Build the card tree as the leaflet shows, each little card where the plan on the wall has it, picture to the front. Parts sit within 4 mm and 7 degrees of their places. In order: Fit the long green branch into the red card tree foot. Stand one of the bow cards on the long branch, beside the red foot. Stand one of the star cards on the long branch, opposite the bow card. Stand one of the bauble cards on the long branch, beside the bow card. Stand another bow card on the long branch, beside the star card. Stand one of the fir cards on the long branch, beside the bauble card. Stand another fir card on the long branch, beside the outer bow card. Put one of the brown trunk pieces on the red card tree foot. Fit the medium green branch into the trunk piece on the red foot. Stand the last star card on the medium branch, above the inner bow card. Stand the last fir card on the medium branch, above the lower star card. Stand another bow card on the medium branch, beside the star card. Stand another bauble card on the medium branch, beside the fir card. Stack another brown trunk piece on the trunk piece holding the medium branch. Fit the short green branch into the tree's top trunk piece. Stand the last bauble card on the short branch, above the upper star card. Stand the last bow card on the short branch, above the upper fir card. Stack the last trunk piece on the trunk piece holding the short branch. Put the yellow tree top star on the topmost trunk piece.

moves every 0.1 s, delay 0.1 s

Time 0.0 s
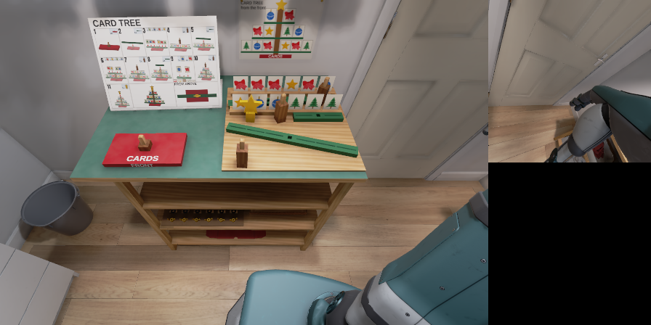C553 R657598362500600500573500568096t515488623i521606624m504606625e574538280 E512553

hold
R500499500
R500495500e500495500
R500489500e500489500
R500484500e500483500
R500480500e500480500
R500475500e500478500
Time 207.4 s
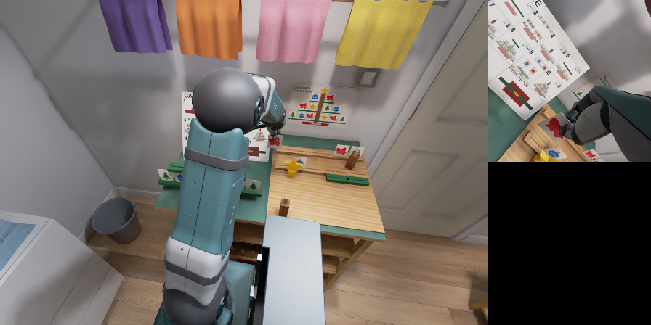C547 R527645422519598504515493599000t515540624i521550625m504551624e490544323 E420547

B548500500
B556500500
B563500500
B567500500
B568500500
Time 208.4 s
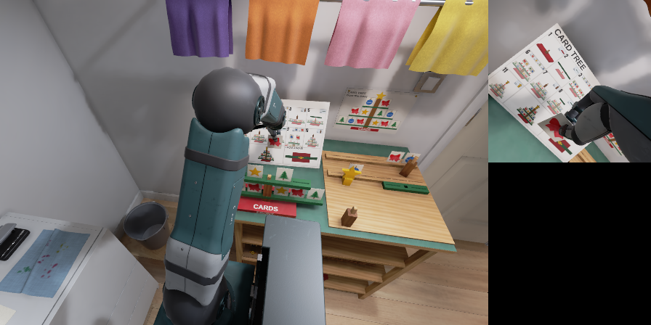C547 R528645422519598504515493599000t515540624i521550625m504551624e492544323 E420547

B538500500
B527500500
B516500500
hold
hold
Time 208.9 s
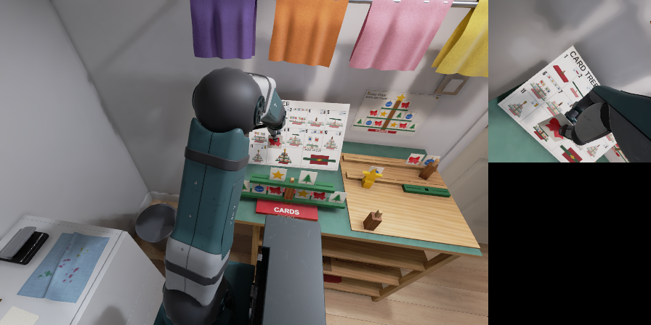C547 R528645422519598504515493599000t515540624i521550625m504551624e492544323 E420547

hold
hold
hold
R495498488
R490496475500501501500
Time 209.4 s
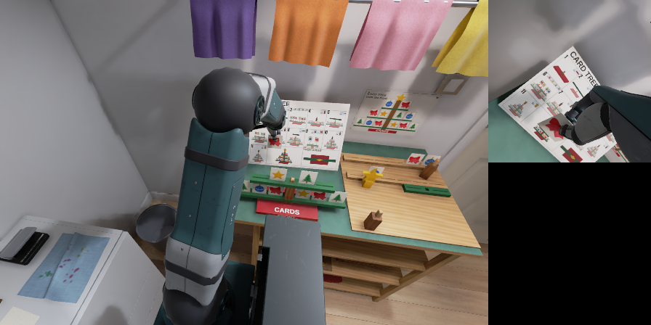C547 R528645422519598504515493599000t515540624i521550625m504551624e491544323 E420547

R484493462499501502500
R480493455499501502500
R479493453499501502500
R479494453498501502500
R481496455498501503500
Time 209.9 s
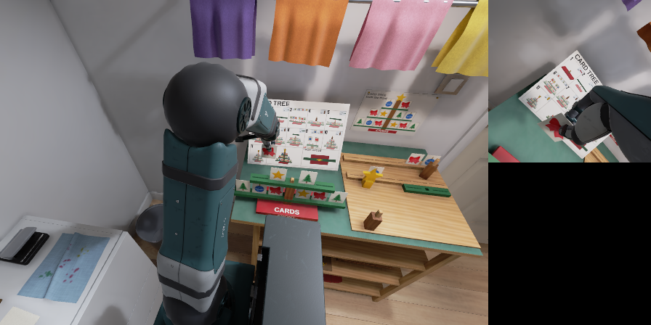C547 R520642405517598504516493598000t515540624i521550625m504551624e485536308 E420547

R483501460498502502500
R489508475
R496514490499500501500
R500513499
R500508501
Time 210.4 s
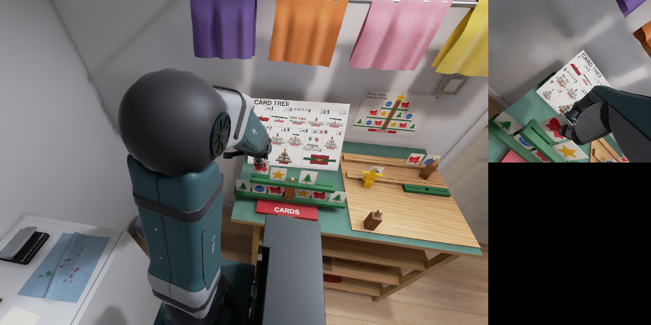C547 R512644387514599502518495598000t515540624i521550625m504551624e481532297 E420547

R500503499
R500501499
hold
hold
R500500500
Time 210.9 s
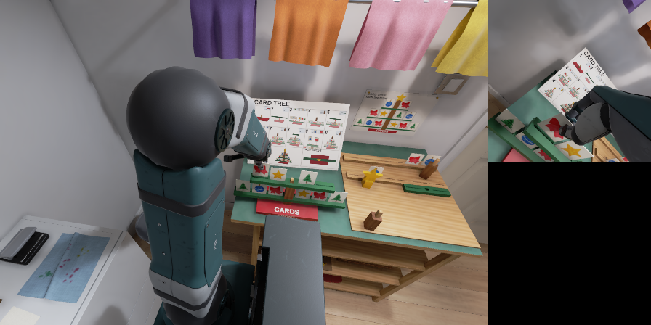C547 R512646387514599501518496598000t515540624i521550625m504551624e482533298 E420547

R500502500500499499500
R500504500
R500505500
R500505500t503514495m500496498
R500506500
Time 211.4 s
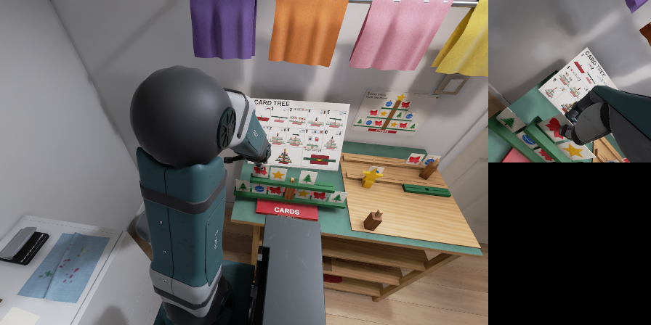C547 R512648387515599502517496598000t515540624i521550625m504551624e482533299 E420547

R500506500
R500505500
R500504500
hold
hold
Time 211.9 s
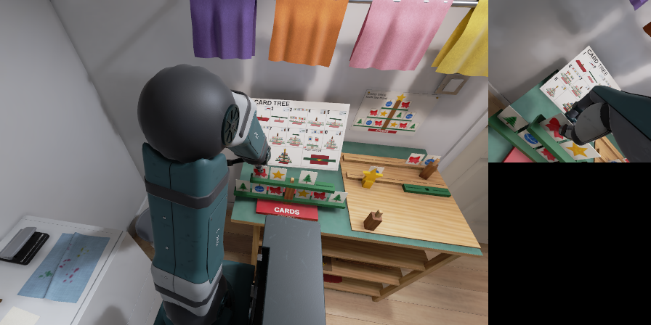C547 R512650387515599502517496598000t515540624i521550625m504551624e483533301 E420547

hold
Rt501507498i499495498m500498499
Rt499500500i500499500m500499500
Rt500498500i500502500m500502500
Rt500496500i500504500m500504500
Rt501491499i500513499m500512500
Rt500490500i500513500
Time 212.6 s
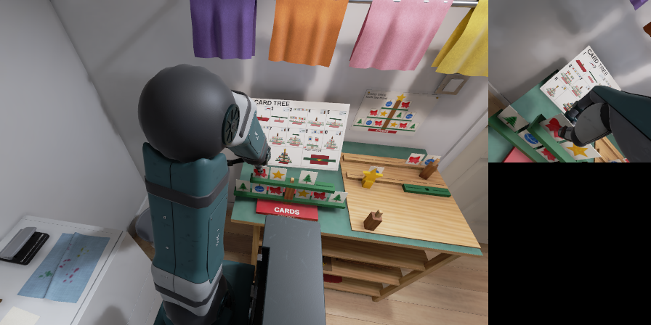C547 R512650387515599502517496598003t515536624i521553625m504554625e483534302 E420547

Rt500495500i500509500
Ri500503501
R500493500
R500480500
R497475508500499501500
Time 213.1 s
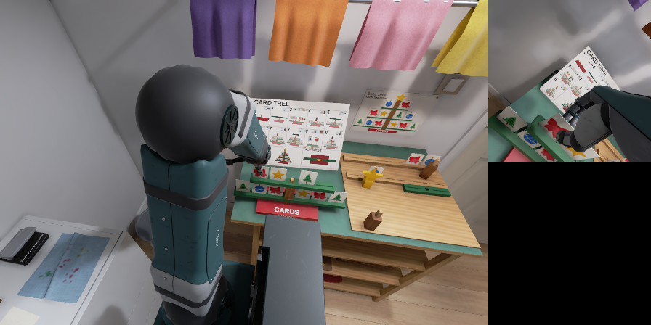C547 R512649387515599501517496598020t515530624i521564626m504564625e482533301 E420547

R492482524500499502500
R489497539499498503500
R487513546499498504500
R486522546500499504500
R485525546501499504500
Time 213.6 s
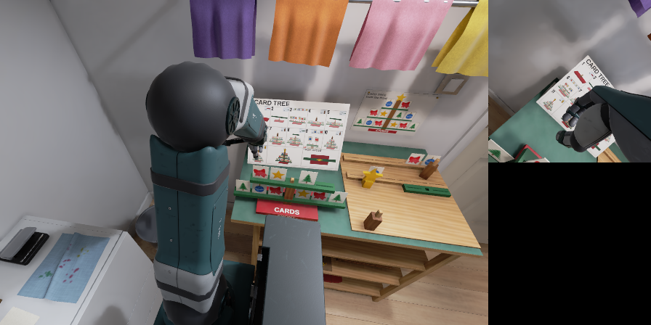C547 R508646402510599500515498599020t515530624i521564626m504564625e483535306 E420547

R485526546501500504500
R485526546500500504500
R485526546500500504500
R485526545500500504500
R486523540501501503500
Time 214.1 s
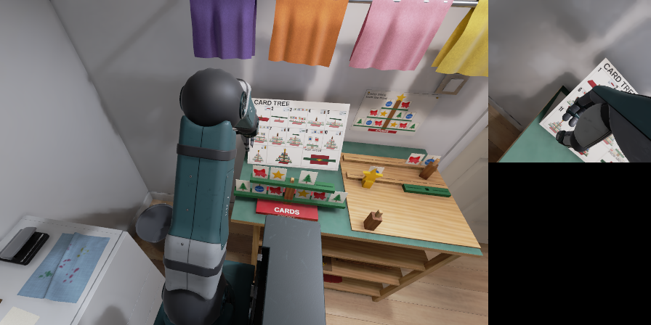C547 R500659426503600499515500599020t515530624i521564626m504564625e485547330 E420547

R490518532501501502500
R493511520501500501500
R496505509
hold
hold
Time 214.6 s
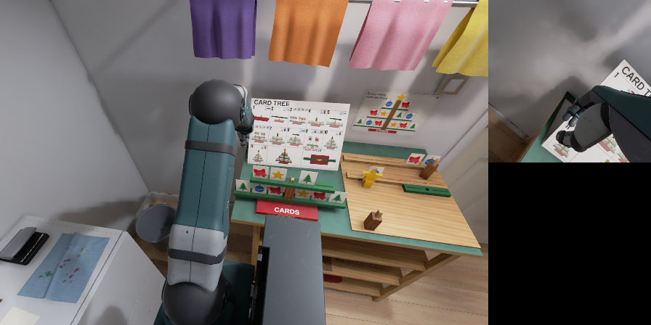C547 R497666438500600499515501599020t515530624i521564626m504564625e485558341 E420547

hold
B498500500
B493500500
B486500500
B478500500
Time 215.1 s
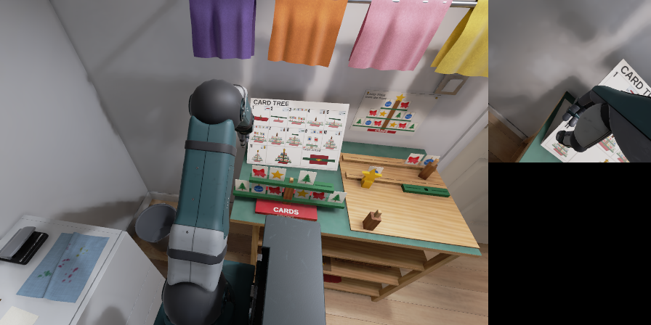C547 R497666438500600500515500599020t515530624i521564626m504564625e485558341 E420547

B470500500
B462500500
B455500500
B449500500
B444500500
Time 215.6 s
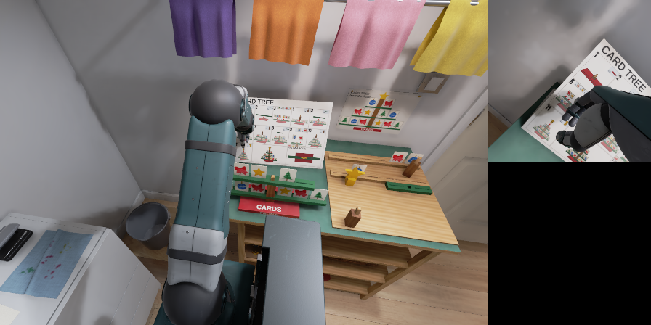C547 R497666438500600500515500599020t515530624i521564626m504564625e482558342 E420547

B439500500
B434500500
B431500499
B429500499
B427500500
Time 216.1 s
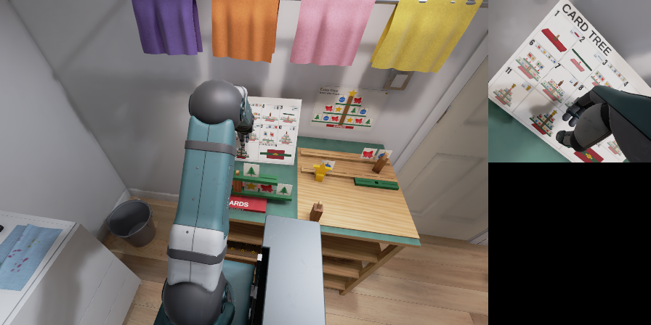C547 R497666438500600500515500599020t515530624i521564626m504564625e485558341 E420547

B425500500
B425500500
B426500500
B427500500
B430500500
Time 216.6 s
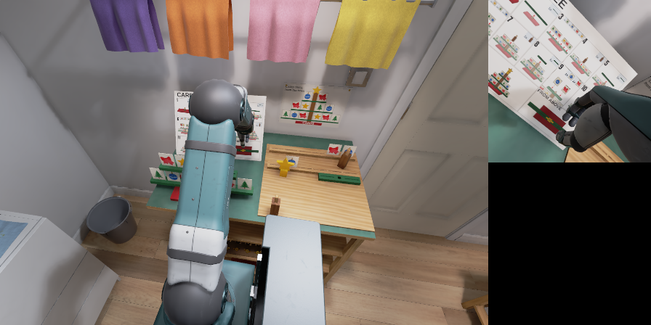C547 R497666438500600500515500599020t515530624i521564626m504564625e481558342 E420547

B434500500
B438500500
B443500500
B448500500
B455500499
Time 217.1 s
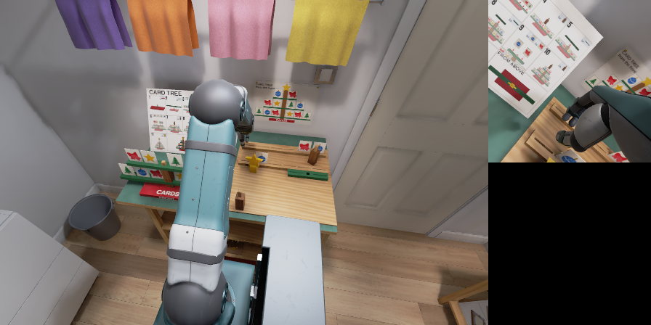C547 R496666438500600500515500599020t515530624i521564626m504564625e485558341 E420547

B461500499
B468500500
B476500500
B484500500
B491500500
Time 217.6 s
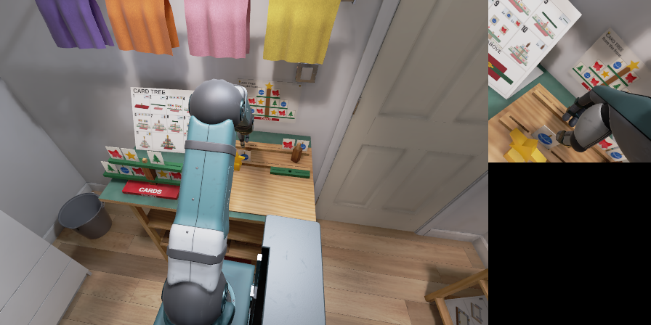C547 R496666438500600500515500599020t515530624i521564626m504564625e483557342 E420547

hold
hold
hold
hold
hold
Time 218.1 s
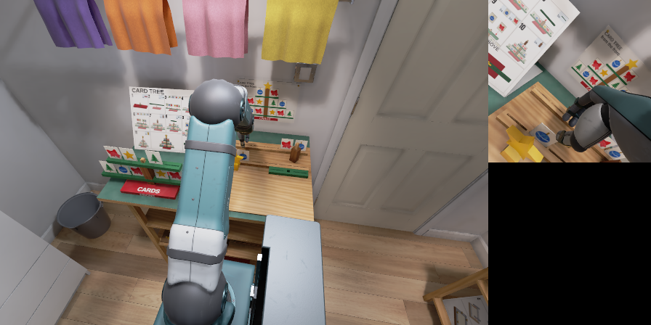C547 R497666438500600500515500599020t515530624i521564626m504564625e485558341 E420547

R499509500
R498518500
R498525501
R499525501
R499521500
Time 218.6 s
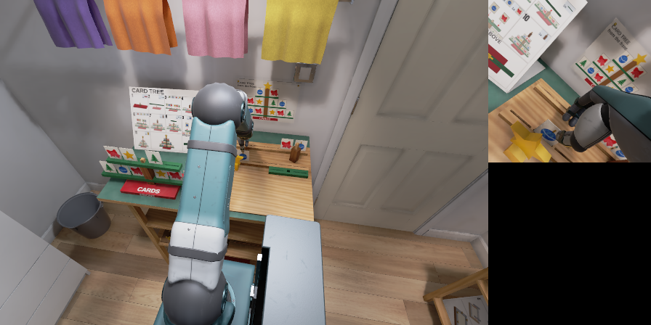C547 R496672438500600500515500599020t515530624i521564626m504564625e485561344 E420547

R499515499
R499508499
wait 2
R500500500500500500500
Rt500504501i500494500m501496501
hold
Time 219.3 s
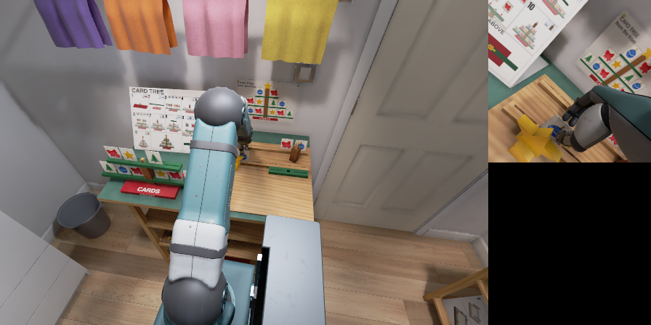C547 R496679438500600500515500599020t515530624i521564626m504564625e485564347 E420547

Rt500505500i500493499m500495500
Rt500506500i500493500m500494500
Rt500506500i500494500m500494500
Rt500505500i500494500m500494500
R500497500t500506499m500494499
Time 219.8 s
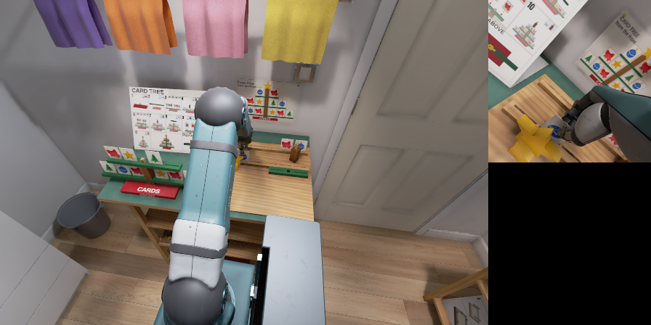C547 R496679438500600500515500599004t515537625i521555626m504556626e485564347 E420547

R500485500t500504499i500496499m500498499
R500470500t501509496i499493497m500498498
R500456499t501515494i499490495m500497497
R499448496t502516494i499490496m500496498
R497448485501500500500
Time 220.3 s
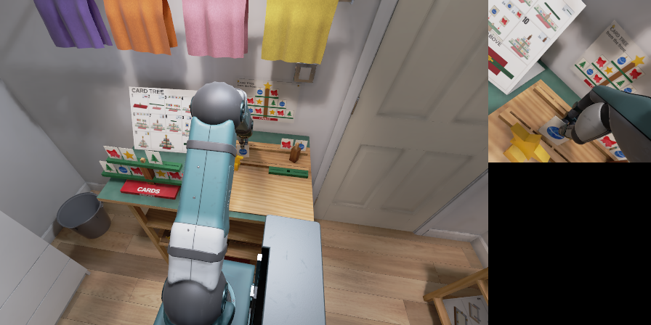C547 R496668438500600500515500599000t515540624i521551625m504553625e485558342 E420547

R494453473502500500500t502514495i499490496
R491462461503500500500m501495498
R490471455503499499500
R491480459503499499500
R493487469
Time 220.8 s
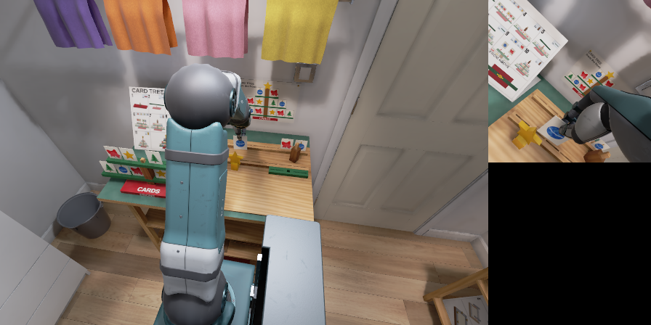C547 R493647426500600504515496599000t515541624i521551625m504553625e481542322 E420547

R496494484501500500500
R498499495
hold
R500501500499500500500
hold
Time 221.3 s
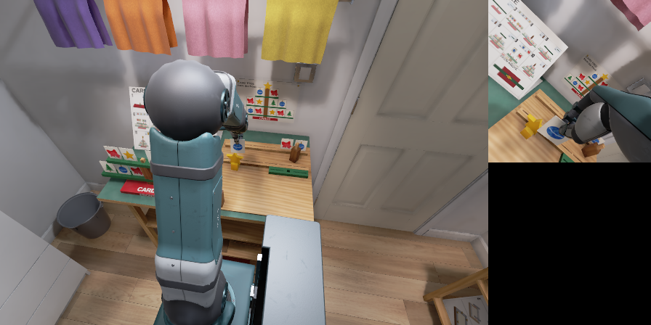C547 R491642415501600508514492599000t515541624i521551625m505553625e480537314 E420547

hold
hold
B507500500
B518500500
B532500500
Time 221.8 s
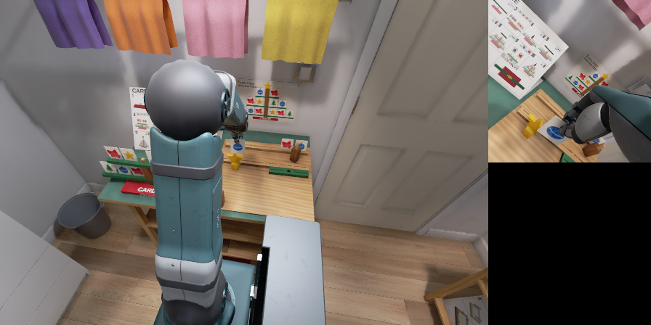C547 R490642415501600507514493599000t515541624i521551625m505553625e479538314 E420547

B543500500
B553500500
B560500500
B564500500
B566500500
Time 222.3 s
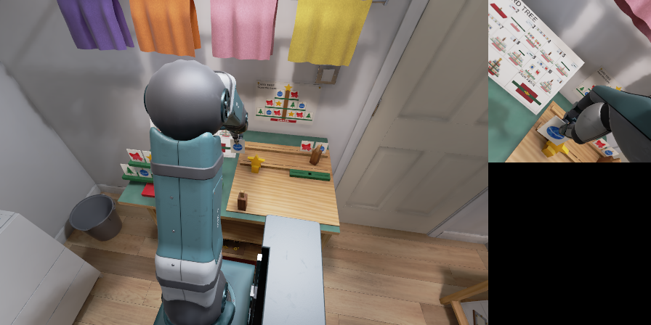C547 R491642415501600507514493599000t515541624i521551625m505553625e483538313 E420547

B564500500
B559500499
B551500499
B542500500
B530500500
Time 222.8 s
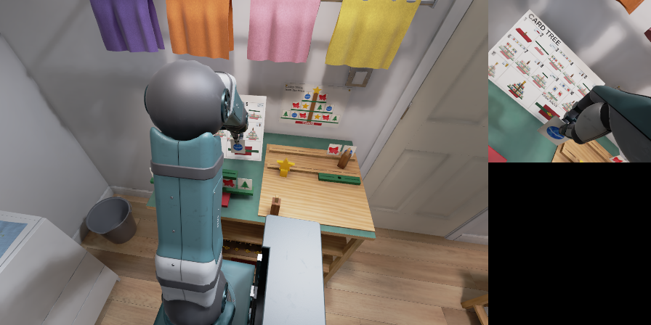C547 R491642415501600507514493599000t515541624i521551625m505553625e482538313 E420547

B516500500
hold
hold
hold
hold
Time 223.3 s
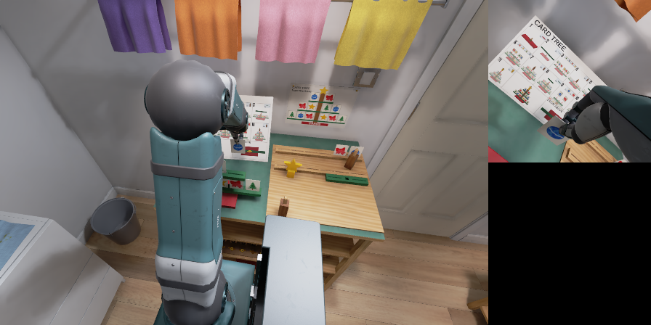C547 R491642415501600507514493599000t515541624i521551625m505553625e479538314 E420547

R499497489500501500500
R500495475500502501500
R499492462500503502500
R498491456500504502500
R498494456500504502500
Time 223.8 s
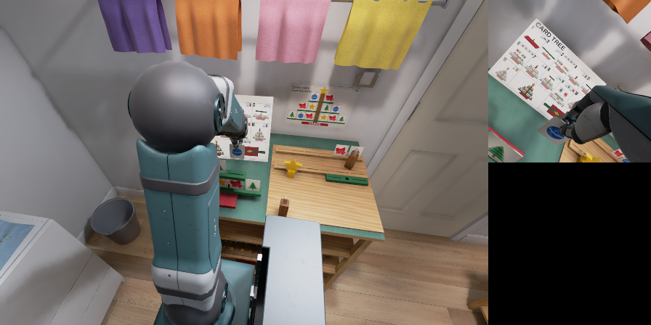C547 R490640404500600507518493598000t515541624i521551625m505553625e479534306 E420547

R499500461500503502500
R500507476499502501500
R500513491
R500513500
R500508501
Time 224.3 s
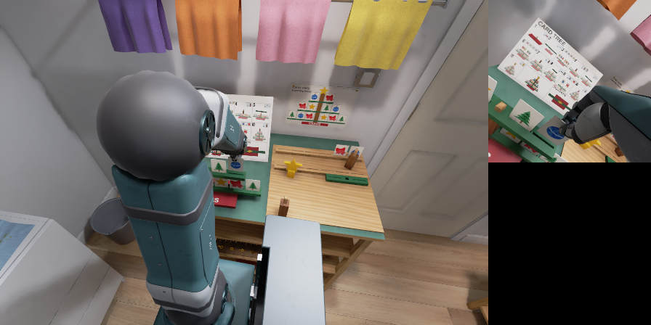C547 R490642391498600507522493597000t515541624i521551625m505553625e477532294 E420547

hold
hold
hold
hold
R500501500
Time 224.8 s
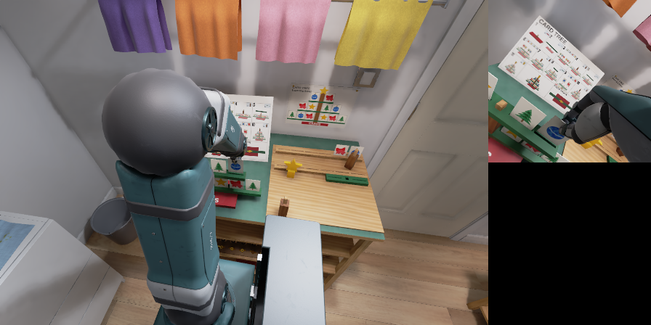C547 R490644391498600507522494597000t515541624i521551625m505553625e478532296 E420547

R501503500
R501505500
R500506500
R500505500
R500505500
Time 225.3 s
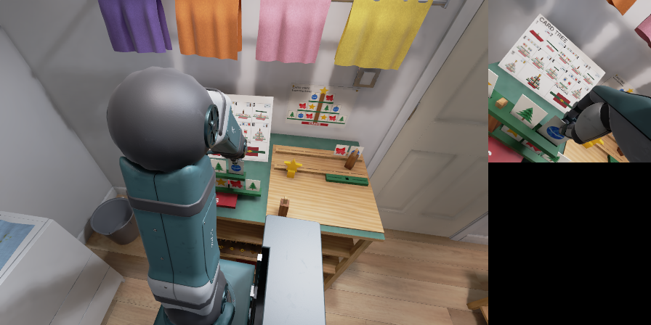C547 R490646391498600507522494597000t515541624i521551625m505553625e478532297 E420547

R500505500
R500506500
R500504501
R499502502500498499500
R499500503
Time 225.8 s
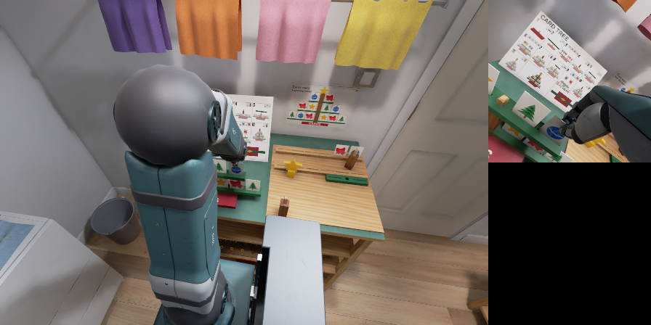C547 R490648391498600507522494597000t515541624i521551625m505553625e478533300 E420547

R500500502500499499500
hold
hold
hold
R500500499
R500500498500501501500
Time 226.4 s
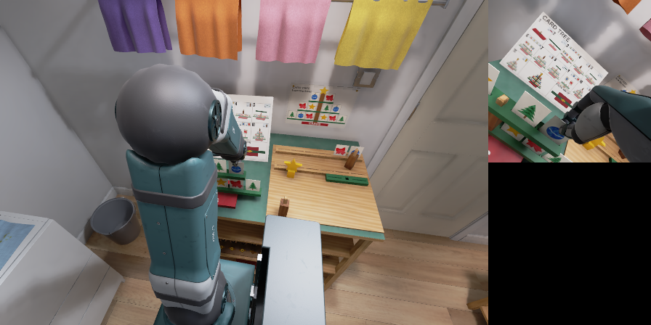C547 R490648392499600507520493598000t515541624i521551625m505553625e478533300 E420547

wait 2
Rt503514495
hold
Rt502511496i499492497m500497498
Rt500504499i500497499m500499500
Rt500499500i500501500m500501500
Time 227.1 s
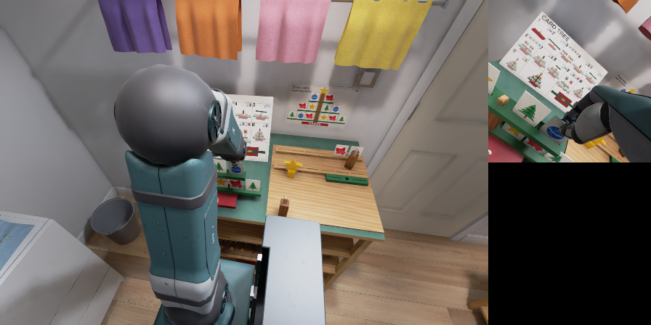C547 R490648391498600507521494598000t516540624i521551626m505553625e478533300 E420547

Rt500497500i500503500m500503500
R500499500t500495500i500505500m500505500
Rt500483500i500519500m500516500
R500497500t500476500i500526500m500524500
R501486501500501500500t500481500
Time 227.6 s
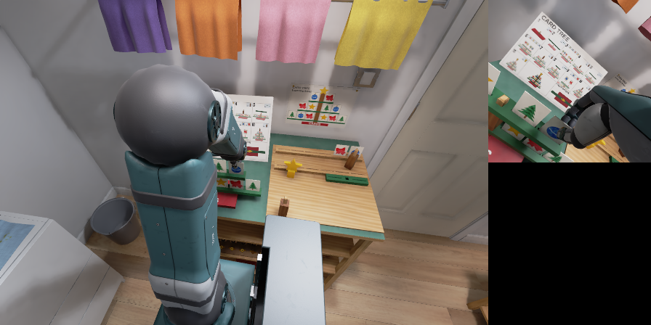C547 R490648391498600507521494598011t515533624i521558626m505560625e478533300 E420547

R506475505500502501500
R520481517501507502500i500503500
R535494530501511504500
R543507537500513504500m499500500
R545512538500513505500
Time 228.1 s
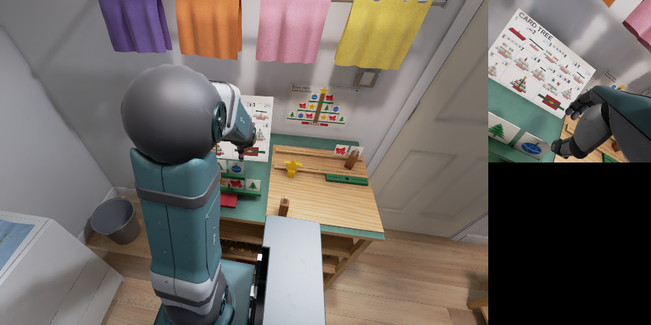C547 R497641398496600508530494595050t515514624i521580626m505579625e480533301 E420547

R545514536501513504500
R546514536502513504500
R547515536502512504500
R546515536502511504500
R545515536502511504500
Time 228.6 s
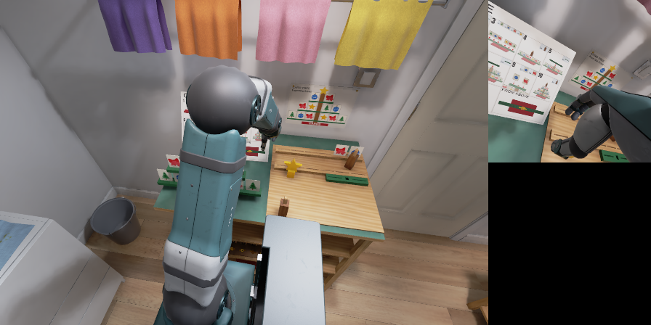C547 R522648419489599510553497585050t515514624i521579626m504579625e490542321 E420547

R545515536502511504500
R546515535502510504500
R544514534503510503500
R537512529503508503500
R527509522502506502500
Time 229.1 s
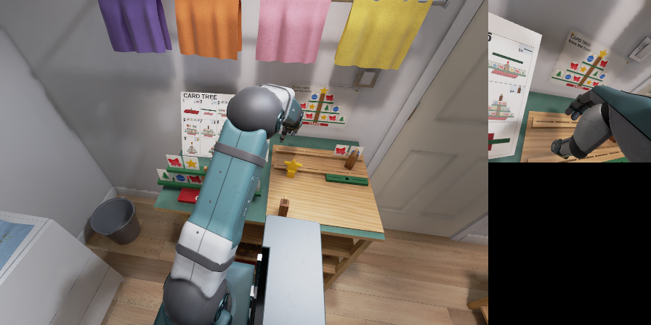C547 R544656438483597515567500574050t515514624i521579626m504579625e502558337 E420547

R515505511
R506502503
hold
hold
hold
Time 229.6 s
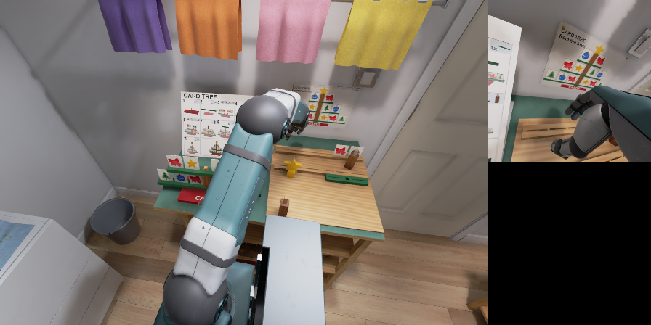C547 R549658443483597517570500571050t515514624i521579626m504579625e506565341 E420547

B494500500
B483500500
B470500501
B459500501
B450500502
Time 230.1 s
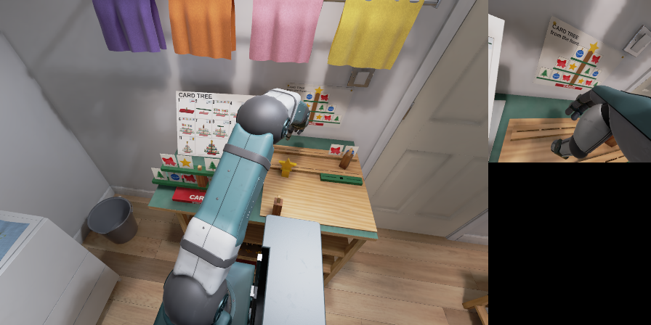C547 R550658442483597517570499571050t515514624i521579626m504579625e504565341 E420547

B442500502
B436500502
B433500502
B432500502
B434500502
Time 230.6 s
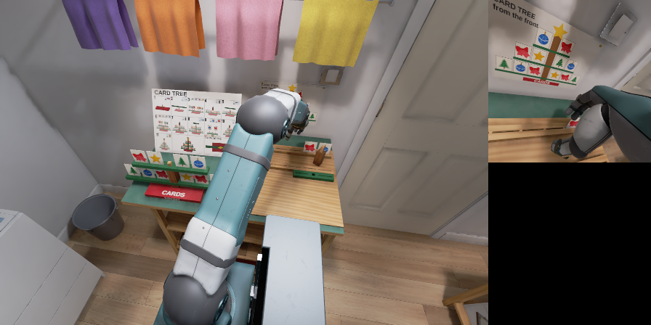C547 R549658442483597517570500571050t515514624i521579626m504579625e502565342 E420547

B438500502
B445500502
B454500502
B464500501
B476500501
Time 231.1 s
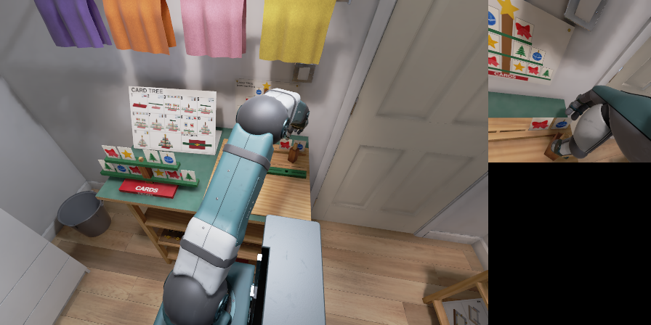C547 R549658443483597517570500571050t515514624i521579626m504579625e503565342 E420547

B488500501
hold
hold
hold
hold
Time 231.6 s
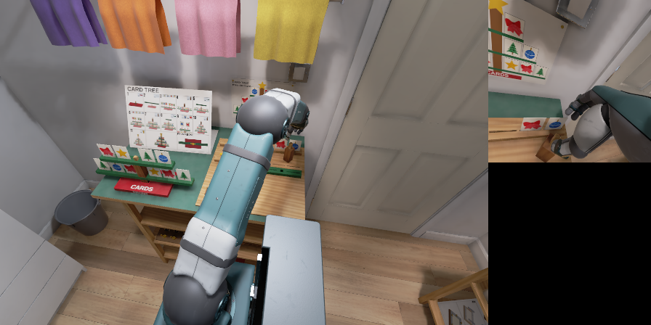C547 R549658443483597517570500571050t515514624i521579626m504579625e506565341 E420547

R500515499500501501500
R499531499501502501500
R500544499
R500546500
R500538500
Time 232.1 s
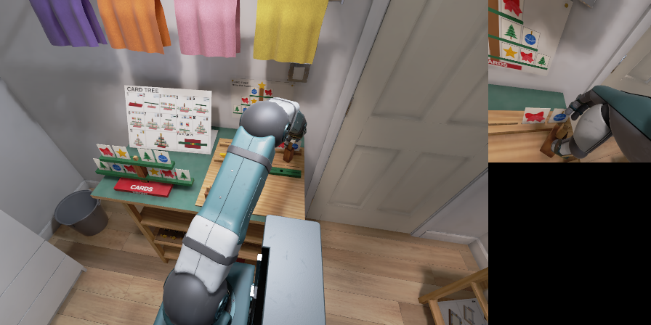C547 R549669442482597518571500570050t515514624i521579626m504579625e507570344 E420547

R500526500500501500500
R500513499
R500505499
R500501499500500500500
R500500500
